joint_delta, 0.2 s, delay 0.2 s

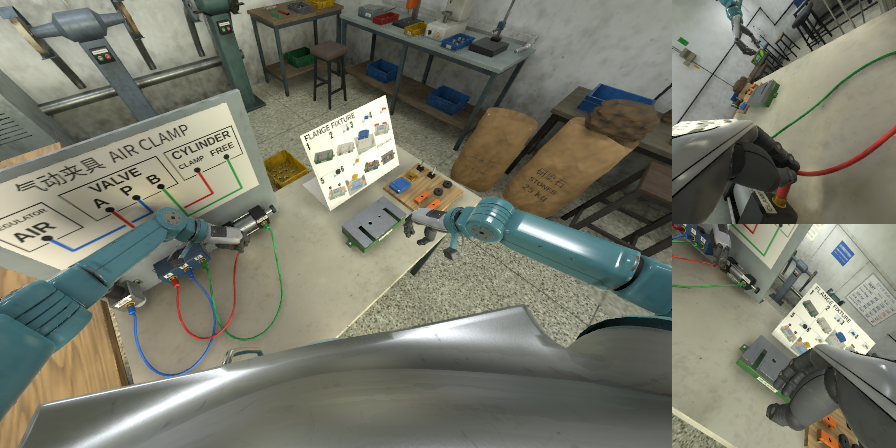R joints 4 63 -31 117 42 -44 19, 375 -298 164, 0 0 -100, 91 42 1, 20, tips 15 29 124, 24 64 125, 6 65 125. L joints 46 34 -65 52 104 -51 -95, 490 235 69, 15 1 -99, -8 100 -1, 0, tips 15 -43 124, 26 -51 126, 7 -57 128. Torso joints 491. Base. Camera 90 -14 716, 55 -10 -83, -18 -98 0

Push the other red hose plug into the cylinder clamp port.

R500500500500500500500499t500500500i500500500m500500500 L489520496548482527531500t501487495i496510497m498514494 B500500500
